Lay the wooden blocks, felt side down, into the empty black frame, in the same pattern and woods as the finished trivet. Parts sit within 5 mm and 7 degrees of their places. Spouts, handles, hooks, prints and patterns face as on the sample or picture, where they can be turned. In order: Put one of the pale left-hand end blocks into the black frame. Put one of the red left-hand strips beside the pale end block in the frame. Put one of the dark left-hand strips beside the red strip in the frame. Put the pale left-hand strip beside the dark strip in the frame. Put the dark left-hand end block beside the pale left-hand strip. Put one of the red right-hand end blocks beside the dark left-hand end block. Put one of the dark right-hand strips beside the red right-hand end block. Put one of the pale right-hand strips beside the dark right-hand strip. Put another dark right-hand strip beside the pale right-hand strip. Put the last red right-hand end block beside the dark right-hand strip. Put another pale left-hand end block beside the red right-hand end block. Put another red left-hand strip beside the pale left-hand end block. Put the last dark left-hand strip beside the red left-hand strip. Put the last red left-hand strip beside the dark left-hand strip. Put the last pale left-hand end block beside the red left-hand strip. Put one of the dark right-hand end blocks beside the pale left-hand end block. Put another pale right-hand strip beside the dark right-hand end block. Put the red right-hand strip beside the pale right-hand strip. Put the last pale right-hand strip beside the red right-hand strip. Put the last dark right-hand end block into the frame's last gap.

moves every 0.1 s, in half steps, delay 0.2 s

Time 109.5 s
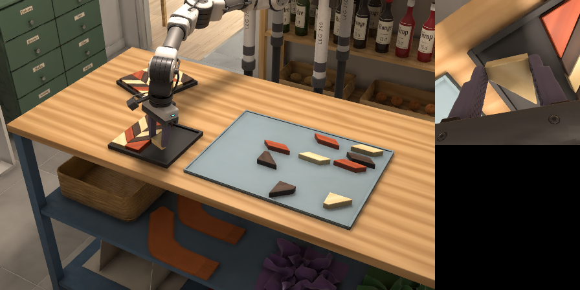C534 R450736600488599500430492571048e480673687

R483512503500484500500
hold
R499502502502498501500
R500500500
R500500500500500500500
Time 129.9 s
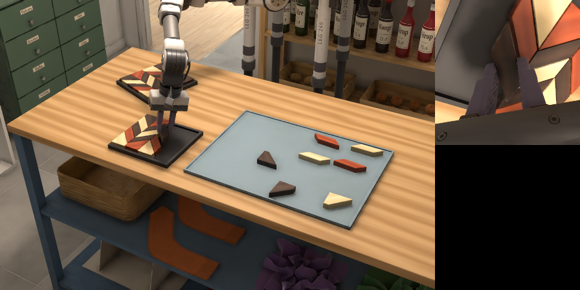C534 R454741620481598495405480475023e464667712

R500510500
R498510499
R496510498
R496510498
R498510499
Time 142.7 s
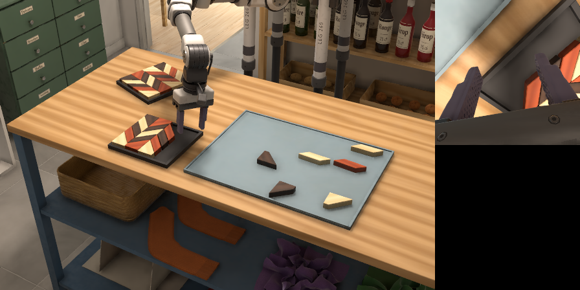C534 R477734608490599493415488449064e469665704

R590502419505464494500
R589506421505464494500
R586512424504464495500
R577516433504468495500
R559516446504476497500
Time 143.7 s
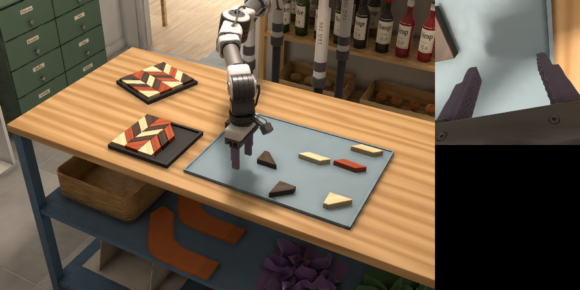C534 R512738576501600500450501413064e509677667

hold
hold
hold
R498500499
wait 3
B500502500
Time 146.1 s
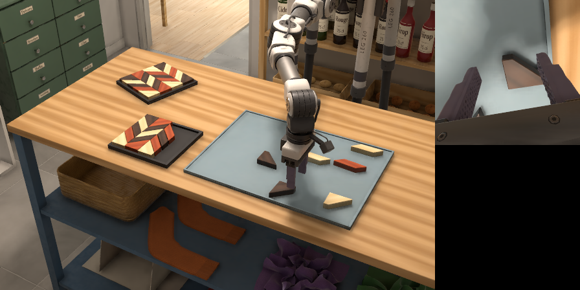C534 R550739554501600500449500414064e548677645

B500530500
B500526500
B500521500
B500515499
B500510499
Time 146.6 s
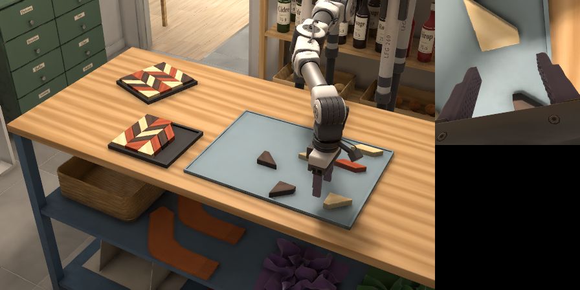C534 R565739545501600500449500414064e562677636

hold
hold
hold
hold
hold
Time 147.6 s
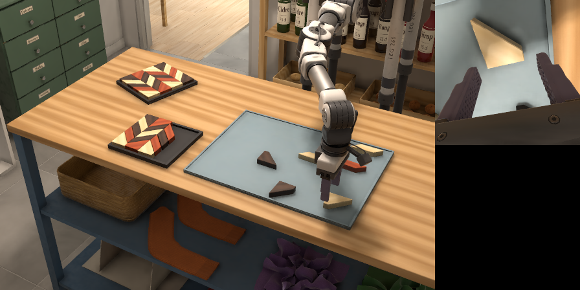C534 R569741544501600500449500414064e565678634

R502520501
R500516500
R500510500
hold
hold
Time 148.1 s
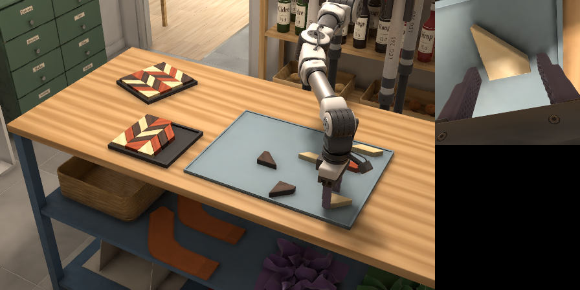C534 R570747544501600500450500413064e565681634

R500500500500500500474
hold
hold
hold
hold
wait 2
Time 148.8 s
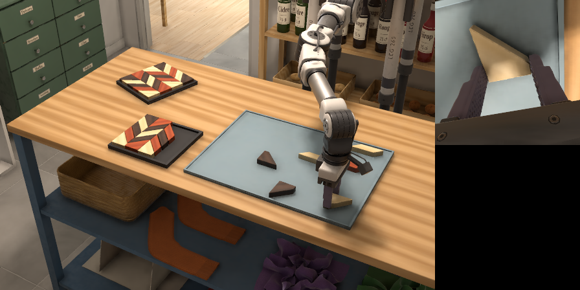C534 R570747544501600500450500413048e565681634

hold
R500488500
R497474501
R493460505500502500500
R484456515500508500500
R459460534500518500500
R434470555499528502500
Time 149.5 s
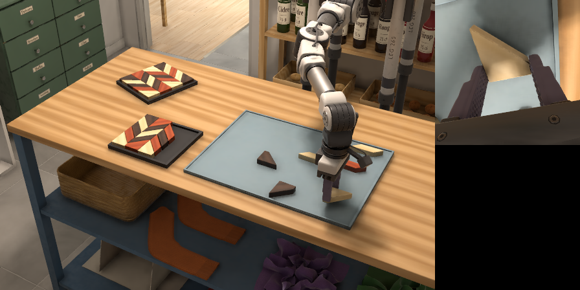C534 R569741545501600500449500414048e564679635

R413482574497536501500
R404494584497540501500
R398500586500544500500
R398502586500544500500
R396500585499544502500
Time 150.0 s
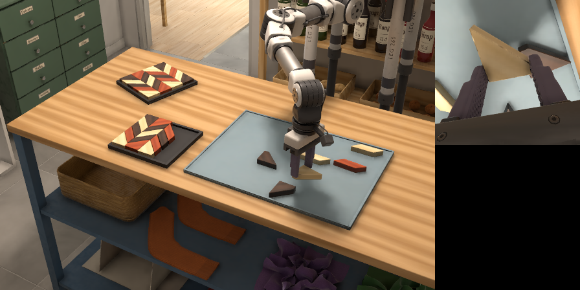C534 R549735562499600497426497433048e541671651

R396500587498544504500
R397500588499544502500
R398500586499542502500
R399500585501542503500
R398500586501544503500
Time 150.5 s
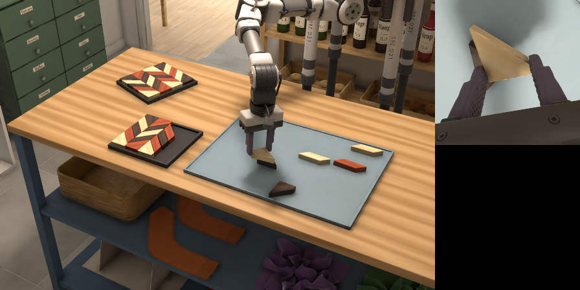C534 R522736586496600497405496468048e523668675

R398500586501544503500
R397500588501544503500
R398500586501542503500
R396500585500542504500
R396504585500544504500
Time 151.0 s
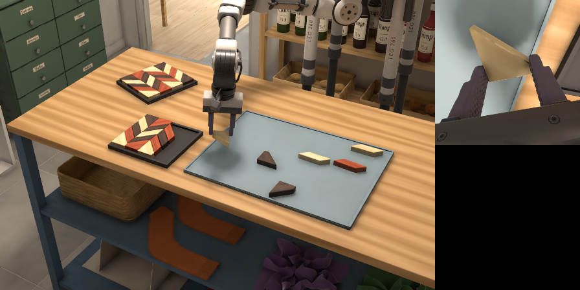C534 R495736610493600500401493508048e515665696

R399510585501544503500
R412516577501538503500
R424518565501530503500
R450516543501520503500
R474512521502512501500
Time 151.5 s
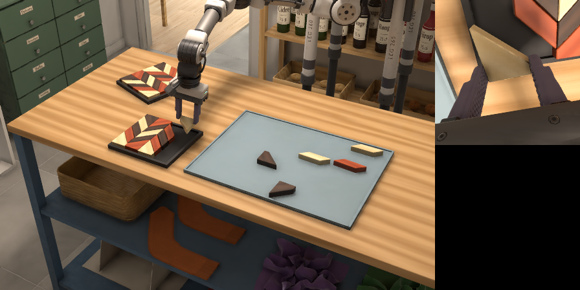C534 R469738632491600503411491544048e513666711

R492506507
R499502502
hold
hold
R498502499
R498506499
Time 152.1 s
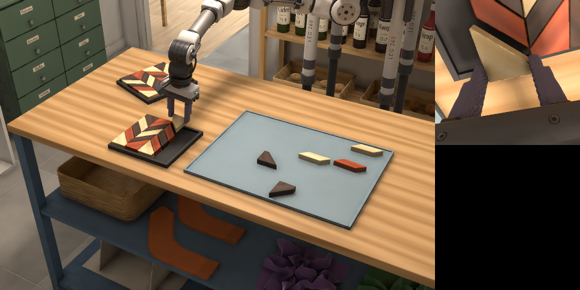C534 R464740637491599504414490551048e513667713

R496510500
R496510500
R498510499
R499510497
R496510498
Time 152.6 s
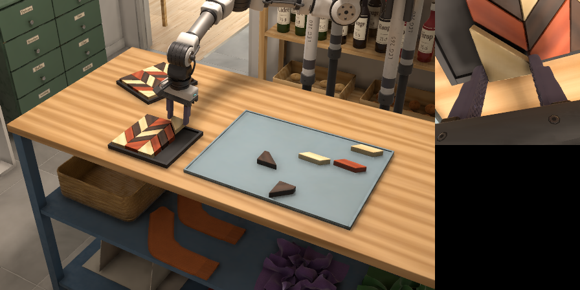C534 R463742637491600504414490551048e513668712

R496512500
R497512501
R500510500
R500510500
R500510500
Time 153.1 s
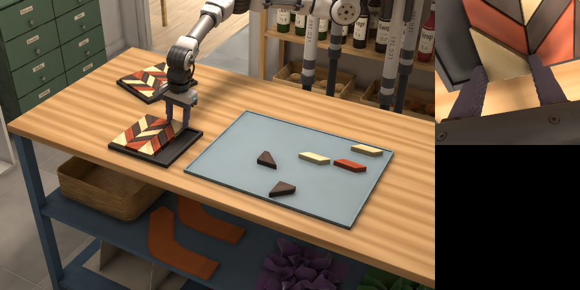C534 R463745637491600504414490551048e512670711

R500508500
R500506500
hold
hold
R500502500
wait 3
R500500500
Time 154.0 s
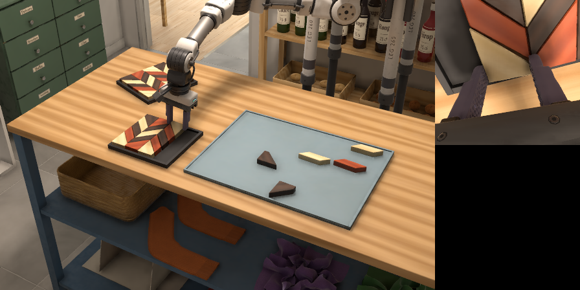C534 R463746637491600504414490551048e512671711

hold
hold
hold
R500500500500500500510
R500500500500500500508
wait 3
R500494500
R498486499
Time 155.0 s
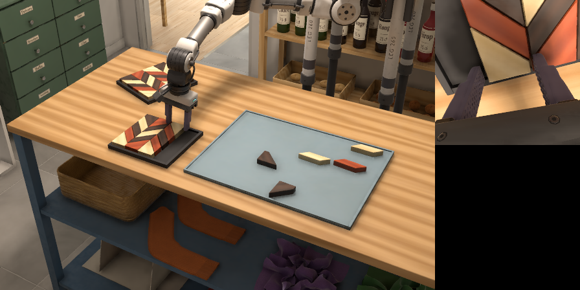C534 R463746637491600504414490551056e512671711

R503472495
R511460490498500499507
R534460470
R557468447499502497500
R579484425
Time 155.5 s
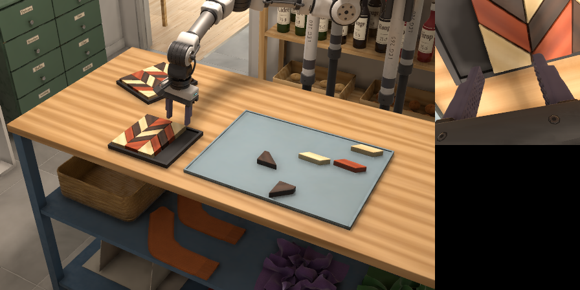C534 R464740635491600504414491551056e513668711

R590494415499502497500
R597498409
R595500408497502496500
R596500407498502495500
R598500407
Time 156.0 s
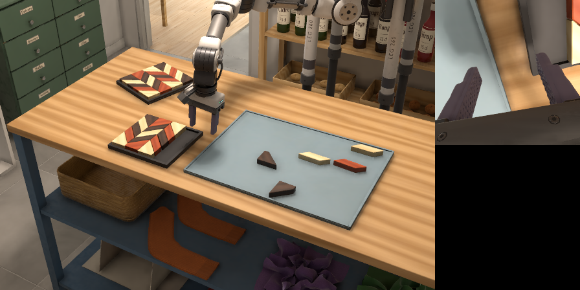C534 R487736613493600503415493552063e515665700

R598500407499500497500
R595500408497502496500
R595500408497502496500
R597500409497500496500
R597504409497500496500
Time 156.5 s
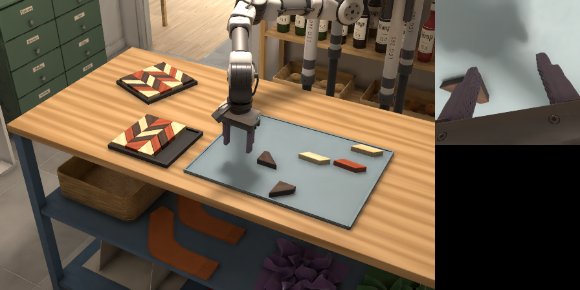C534 R512736588497600502416497554063e521666679

R595508408497502496500
R587514416
R575518427
R550518451498500499500
R528514474
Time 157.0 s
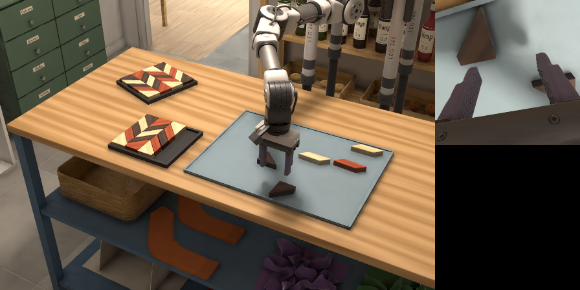C534 R536739564500600500416500554063e536671656

R509508491
hold
hold
R499510497
R497520496
R499524497
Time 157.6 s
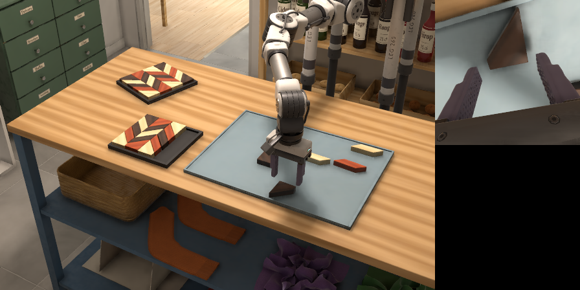C534 R542741559500600500416500554063e542674649

R500520500
R500516500
R500510500
R500504500
hold
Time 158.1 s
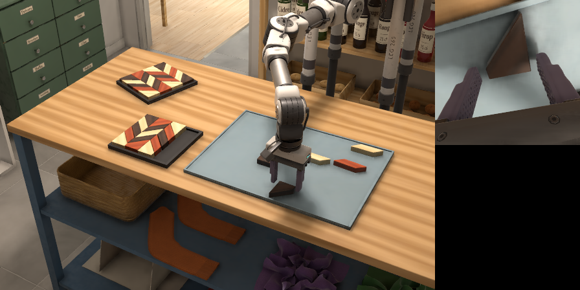C534 R541746558500600500416500554063e543677648

R497500501500502500475
hold
R500500500
hold
hold
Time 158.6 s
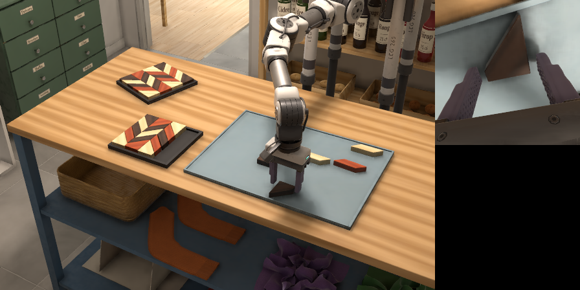C534 R541747559500600500416500555063e543677648

hold
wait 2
R500488500
R499476502
R493462505
R484454515
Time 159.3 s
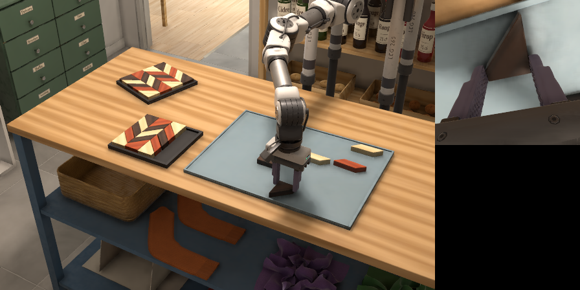C534 R541746559500600500416500555048e543676648

R464458538
R439468562502498501500
R418484582501498503500
R409494592501498503500
R406500597503498504500
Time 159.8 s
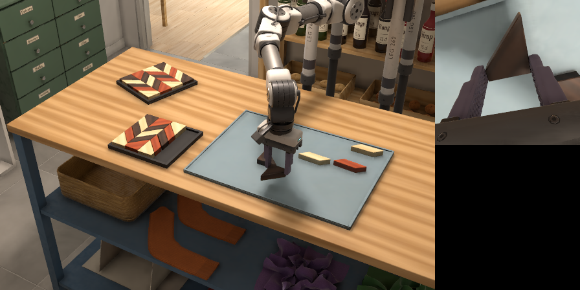C534 R534736566500600500416500554048e536670657

R406500599
R406502599504498502500
R405502596504498502500
R405500596503500504500
R405500596503500504500
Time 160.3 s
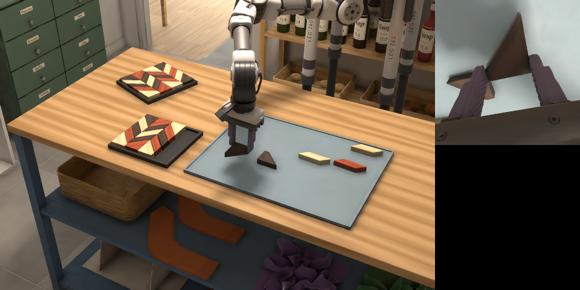C534 R509735592497600501415497553048e520666681

R405504596501498503500
R407510595501498503500
R416516586501498503500
R430518571503498504500
R456516545
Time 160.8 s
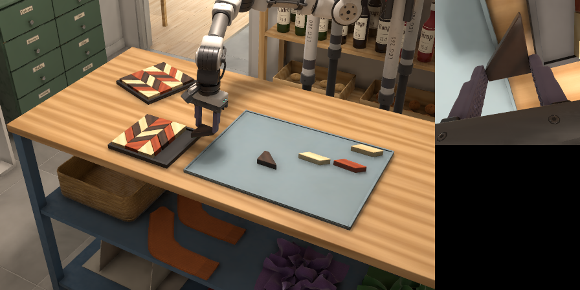C534 R485736619494600502415494552048e514665703

R477512524
R491508509
hold
hold
hold
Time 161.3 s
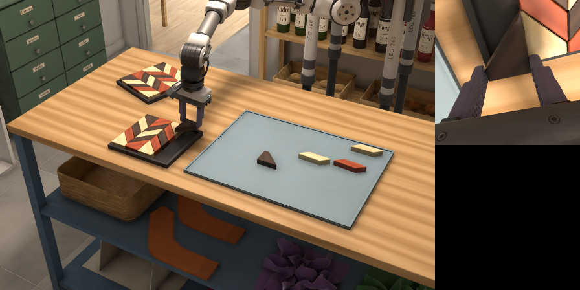C534 R474740630493600503414492551048e513666710

R500502500
R500506500
R499510502
R496510503
R496510503
R498510504
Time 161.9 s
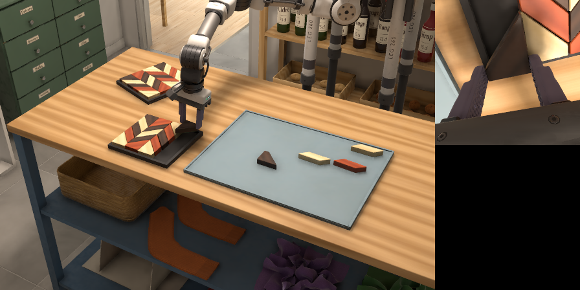C534 R474742630493600503414492551048e513667710

R499512502
R499510502
R501510503
R501510503
R500510500
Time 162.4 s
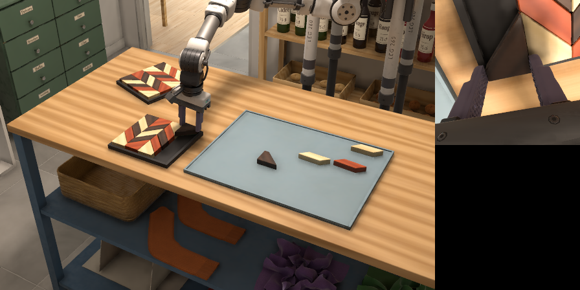C534 R473744631493600504414492551048e513668710

R500510500
R502506501500500500500
hold
R500504500
hold
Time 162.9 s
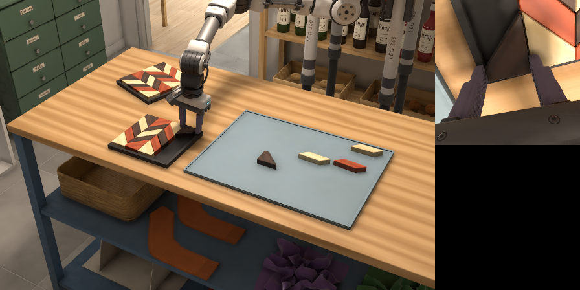C534 R473746631493600503415492551048e513669711

R500504500500500500500
R500500500
hold
hold
hold
R500500500500500500510
R500500500500500500508
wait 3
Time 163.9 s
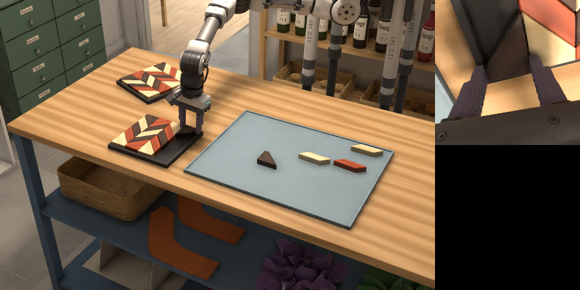C534 R473746631493600503414492551048e513669711

hold
R500498500
R500490500
R503478499
R510464498500496500500
R525460490500488500482
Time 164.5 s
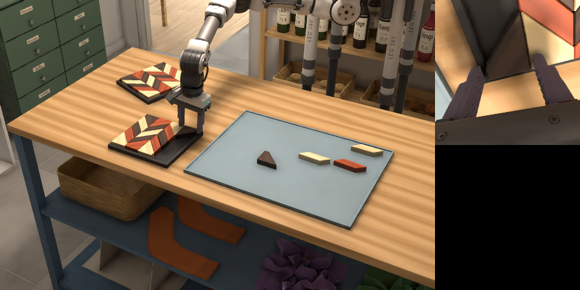C534 R473745631493600503414492551056e513669711

R552466479499476497500
R578476467499462497500
R597488460499454497500
R608498457499448497500
R613500455500446496500
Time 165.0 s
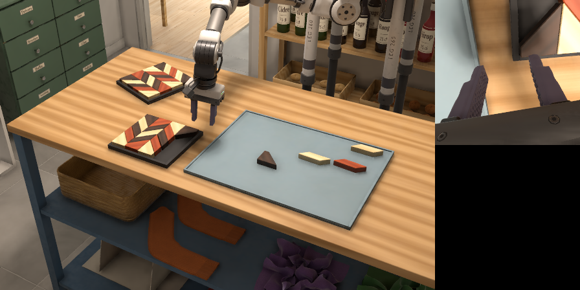C534 R486736625493600501405493532041e514664711

R613500455500448496500
R612500457502448496500
R610500456502448496500
R611500454500448496500
R612500457500448496500
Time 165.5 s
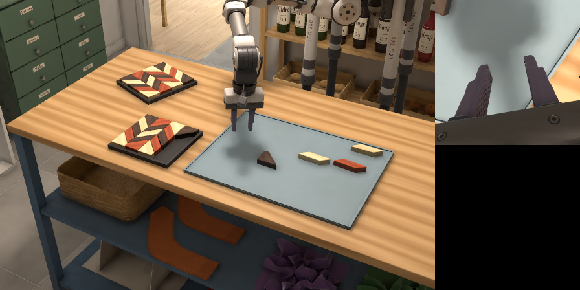C534 R516736613496600499402496483038e514663704

R612500457501446498500
R610502456501446498500
R610506456502448496500
R607510458502450496500
R593514463501456498500
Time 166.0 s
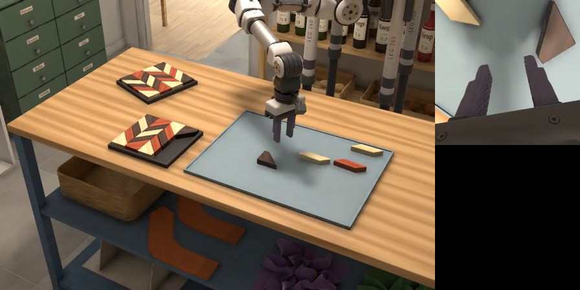C534 R546737600499600498421498438038e518664688

R574518471501466498500
R546516482501478498500
R520510490500490500500
R506504496
R500502500500500500500
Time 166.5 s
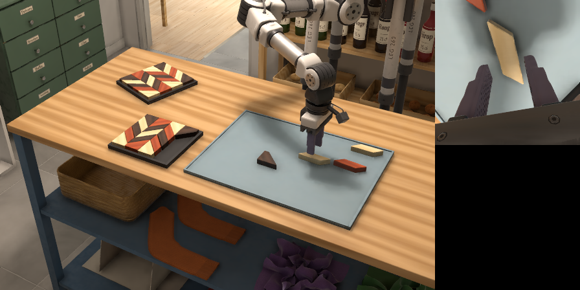C534 R565741592501600500445500417038e524668673

hold
hold
hold
R501510498
R499520497
R498524499
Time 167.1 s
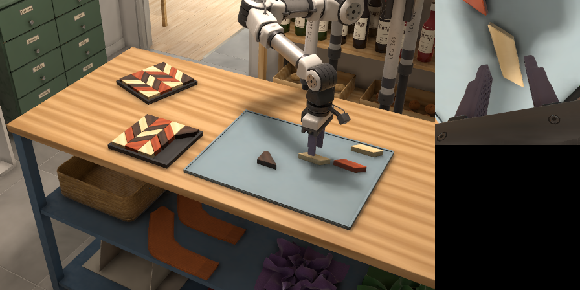C534 R565741592501600500445500417038e525668672

R500522500
R502514501
R500508500
R500504500
hold
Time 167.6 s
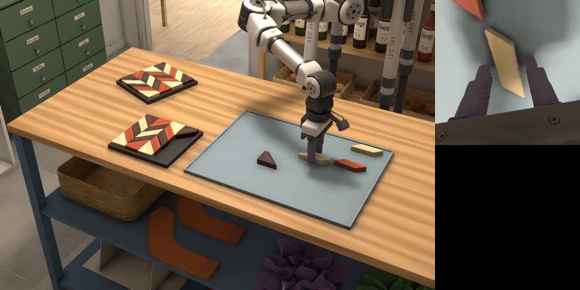C534 R565746592501600500445500417038e525670671

R500500500500500500475
hold
hold
hold
hold
hold
